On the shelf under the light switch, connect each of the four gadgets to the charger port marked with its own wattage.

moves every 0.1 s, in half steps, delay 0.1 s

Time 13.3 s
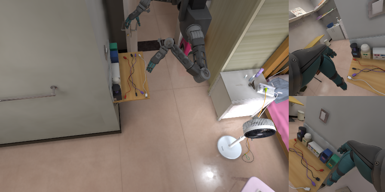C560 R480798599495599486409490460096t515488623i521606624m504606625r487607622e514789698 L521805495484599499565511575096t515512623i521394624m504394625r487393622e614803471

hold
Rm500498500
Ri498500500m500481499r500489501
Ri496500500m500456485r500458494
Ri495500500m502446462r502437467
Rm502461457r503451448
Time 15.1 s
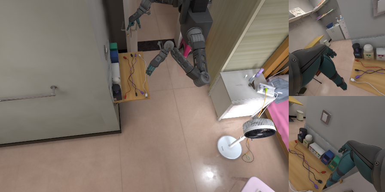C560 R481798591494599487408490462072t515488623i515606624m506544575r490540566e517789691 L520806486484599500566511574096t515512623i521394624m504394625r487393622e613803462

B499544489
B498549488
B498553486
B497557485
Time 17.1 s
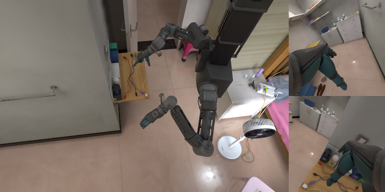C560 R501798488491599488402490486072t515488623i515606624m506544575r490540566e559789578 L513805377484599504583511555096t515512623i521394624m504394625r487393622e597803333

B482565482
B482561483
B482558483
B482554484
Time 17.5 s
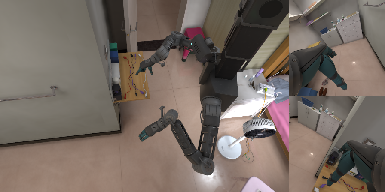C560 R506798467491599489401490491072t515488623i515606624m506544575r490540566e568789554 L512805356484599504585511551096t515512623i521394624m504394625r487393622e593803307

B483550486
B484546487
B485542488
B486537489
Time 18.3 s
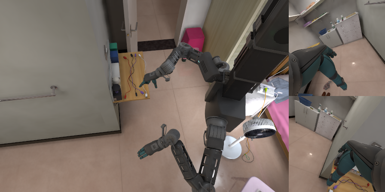C560 R512798441490599489401490498072t515488623i515606624m506544575r490540566e581789522 L511805329485599505588511545096t515512623i521394624m504394625r487393622e589803273

B495513496
B496508497
hold
hold
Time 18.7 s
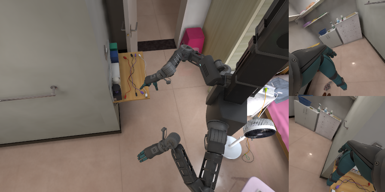C560 R514798437490599490401490499072t515488623i515606624m506544575r490540566e583789516 L511805325485599506589511544096t515512623i521394624m504394625r487393622e588803268

hold
hold
hold
hold
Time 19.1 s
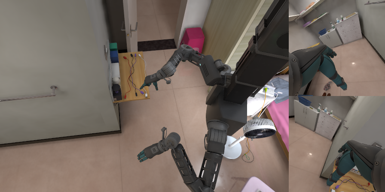C560 R514798437490599490401490499072t515488623i515606624m506544575r490540566e583789516 L511805326485599506589511544096t515512623i521394624m504394625r487393622e588803268

R500504500 L500504500
R500514500e500514500 L500514500e500514500
R500526500e500526500 L500526500e500526500
R500536500e500536500 L500536500e498534499
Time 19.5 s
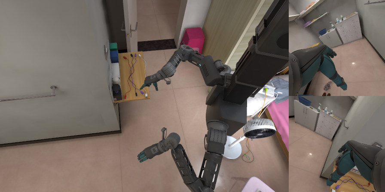C560 R514800437490599490401490499072t515488623i515606624m506544575r490540566e584790516 L511807325485599506589511544096t515512623i521394624m504394625r487393622e588804268

R500540500e500542500 L500542500e500542500
R500550500e502548501 L500550500e502550501
R500552500e502548501 L500552500e504552501
R500550500e502544501 L500548500e502548501
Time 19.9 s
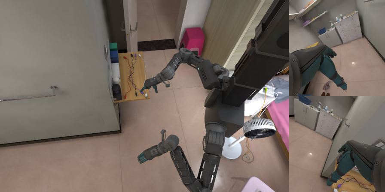C560 R514809437490599490401490499072t515488623i515606624m506544575r490540566e584799516 L511817325485599506589511544096t515512623i521394624m504394625r487393622e588813268

R500544500e500542500 L500544500e500544500
R500542500e500544500 L500542500e500544500
R500540500e500542500 L500540500e500542500
R500540500e500540500 L500540500e500540500
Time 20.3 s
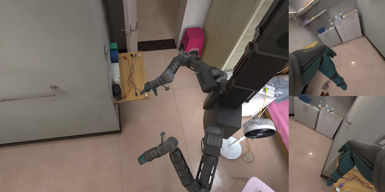C560 R514818437490599490401490499072t515488623i515606624m506544575r490540566e584808516 L511826325485599506589511544096t515512623i521394624m504394625r487393622e588823268

R500542500e500542500 L500542500e500542500
R500542500e500542500 L500542500e500542500
R500540500e500540500 L500540500e500540500
R500540500e500538500 L500540500e500538500
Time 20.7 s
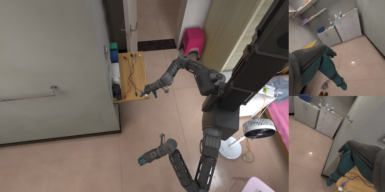C560 R514827437490599490401490499072t515488623i515606624m506544575r490540566e584816516 L511834325485599506589511544096t515512623i521394624m504394625r487393622e588831268

R500540500e500540500 L500540500e500540500
R500540500e500540500 L500540500e500540500
R500538500e500540500 L500538500e500538500
R500538500e500538500 L500538500e500538500
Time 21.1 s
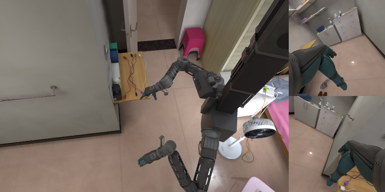C560 R514835437490599490401490499072t515488623i515606624m506544575r490540566e584824516 L511843325485599506589511544096t515512623i521394624m504394625r487393622e588839268

R500536500e500538500 L500536500e498538499
R500542500e500542500 L500542500e500542500
R500542500e500542500 L500544500e500542500
R500544500e500544500 L500544500e500544500
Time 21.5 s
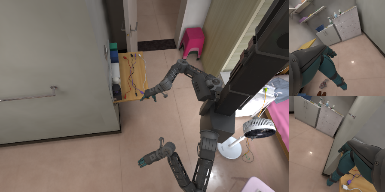C560 R514843437490599490401490499072t515488623i515606624m506544575r490540566e584832516 L511851325485599506589511544096t515512623i521394624m504394625r487393622e588847268

R500542500e500542500 L500542500e500542500
R500542500e500542500 L500540500e500542500
R500538500e500540500 L500538500e500538500
R500538500e500538500 L500538500e500538500
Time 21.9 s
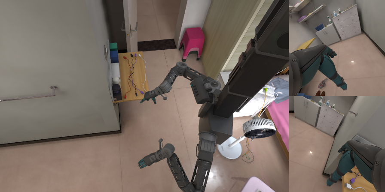C560 R514852437490599490401490499072t515488623i515606624m506544575r490540566e584841516 L511859325485599506589511544096t515512623i521394624m504394625r487393622e588856268

R500532500e498536499 L500534500e498532499
R500524500e498530499 L500524500e496526499
R500512500e498518499 L500512500e496514499
hold
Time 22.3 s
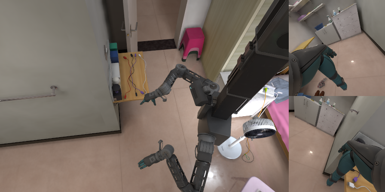C560 R514858437490599490401490499072t515488623i515606624m506544575r490540566e584848516 L511865325485599506589511544096t515512623i521394624m504394625r487393622e588863268

hold
hold
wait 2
R501502498498500499500
R502502494494500498500
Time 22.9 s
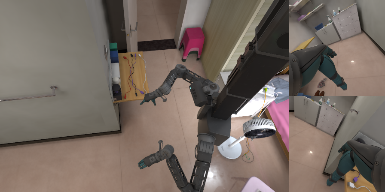C560 R514858437490599490401490499072t515488623i515606624m506544575r490540566e583849516 L511865325485599506589511544096t515512623i521394624m504394625r487393622e588863268

R504504489491500497500e500500500
R506504483485500493500e501498503
R508504477478502490500e503500503
R512502470472502489500e506502506
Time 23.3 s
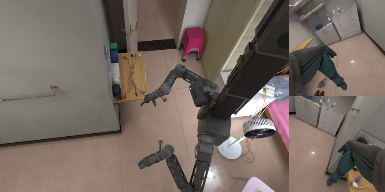C560 R515858435492598484400492499072t515488623i515606624m506544575r490540566e584849516 L511866326485599506589511544096t515512623i521394624m504394625r487393622e588863268

R515504463465502486500e505502504
R518502460460504480500e508504509
R519496456455506477500e508504509
R522488453450508473500e506502506
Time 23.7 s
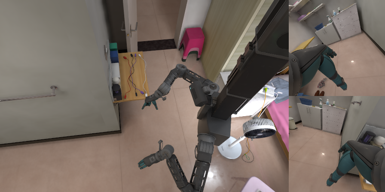C560 R518859427502592461400503502072t515488623i515606624m506544575r490540566e585850517 L511866326485599506589511544096t515512623i521394624m504394625r487393622e588863268

R525482451445510469500e509504509
R525474451439512463500e513506513
R524464453434514457500e513502513
R520456458432516452500e511504510
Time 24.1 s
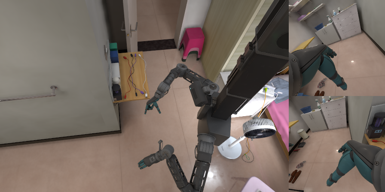C560 R523854416516569429403526503072t515488623i515606624m506544575r490540566e586850519 L511865325485599506589511544096t515512623i521394624m504394625r487393622e588863268

R516444463428520444500e511506510
R509434473424522437500e515504513
R499428485422524432500e513504511
R485422499422524425500e513506511
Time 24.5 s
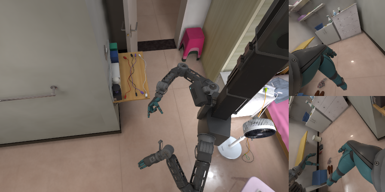C560 R527841407521518404420560494072t515488623i515606624m506544575r490540566e589851521 L511865325485599506589511544096t515512623i521394624m504394625r487393622e588863268

R472420514418524418500e513506511
R461422529415526413500e516504514
R449428544414526410500e518506515
R439436562415524408500e518504515
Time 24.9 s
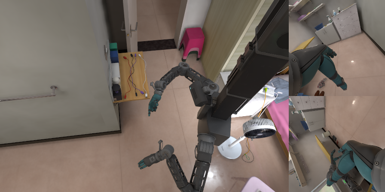C560 R521823409495457410459583462072t515488623i515606624m506544575r490540566e592852524 L511865325485599506589511544096t515512623i521394624m504394625r487393622e588863268

R431448574413522408500e518500515
R429458586415520408500
R435464594415518413500
R441468601416516417500
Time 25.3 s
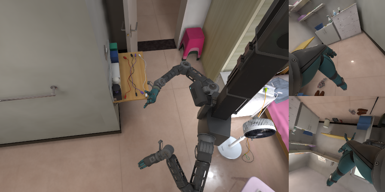C560 R506810425445433451499560420072t515488623i515606624m506544575r490540566e596851527 L511865325485599506589511544096t515512623i521394624m504394625r487393622e588863268

R448478599417516420500
R454486599418514424500
R461498597417514426500e527480520
R469508593417512428500e526484517
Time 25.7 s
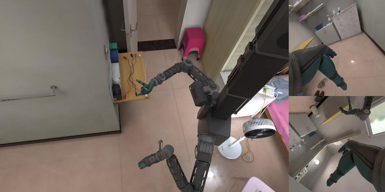C560 R493806447409460492508502400072t515488623i515606624m506544575r490540566e600848531 L511865326485599506589511544096t515512623i521394624m504394625r487393622e588863268

R477518587418512428500e525484515 Le500502500
R486524580418512430500e525484515
R492532573419514433500e525484515
R502534564422514436500e523486514
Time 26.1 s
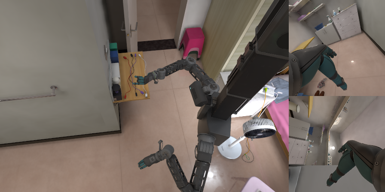C560 R487811465401512509486447416072t515488623i515606624m506544575r490540566e606845534 L511865325485599506589511544096t515512623i521394624m504394625r487393622e588864268

R509538554424514439500e523486512 Le500502500
R518538546427516442500e524486510
R523538537430516443500e524488510
R528534528434514444500e524488510
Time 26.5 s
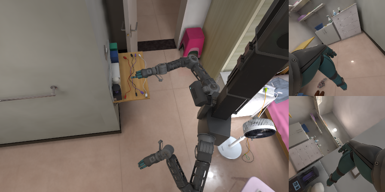C560 R489820477417556499450426456072t515488623i515606624m506544575r490540566e611842537 L511865326485599506589511544096t515512623i521394624m504394625r487393622e588864268

R533530522437514447500e522492510
R534526518441514451500e519488506
R534524513444512454500e517490506
R532520513447512457500e517494506
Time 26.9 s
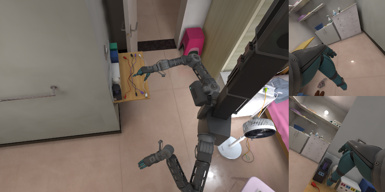C560 R497828481442578475421439494072t515488623i515606624m506544575r490540566e615840538 L511865326485599506589511544096t515512623i521394624m504394625r487393622e588864268

R530512510452512461500e515494505
R527510507455512464500
R525506506458510467500
R521504507463510471500
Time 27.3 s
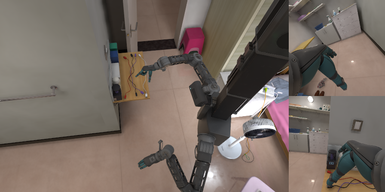C560 R504831482461578451408466518072t515488623i515606624m506544575r490540566e618839539 L511865326485599506589511544096t515512623i521394624m504394625r487393622e587864268

R517502506469508473500
R515500505473506478500
R513500504479506482500
R509500503484506486500
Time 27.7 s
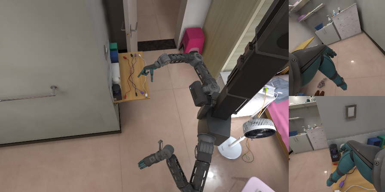C560 R508831483473571435405490529072t515488623i515606624m506544575r490540566e619839540 L511865325485599506589511544096t515512623i521394624m504394625r487393622e588864268

R506498502489504490500e504494501
R504498501493500496500
hold
R500502500500500500500
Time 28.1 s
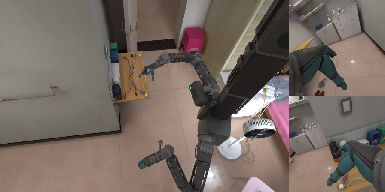C560 R510830483476567430405500532072t515488623i515606624m506544575r490540566e620838540 L511865325485599506589511544096t515512623i521394624m504394625r487393622e588864268

hold
hold
R496506499t500505501i500495501
R492512497t500512502i500489502
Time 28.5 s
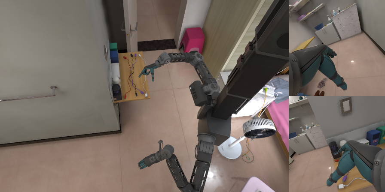C560 R509831483476567430405500532072t515488623i515606624m506544575r490540566e620838540 L511865325485599506589511544096t515512623i521394624m504394625r487393622e588864268

R486518497t500514501i500486501
R482520498t500512500i500487500
R478526497t500510500i500489500
R476530496t500512500i500488500
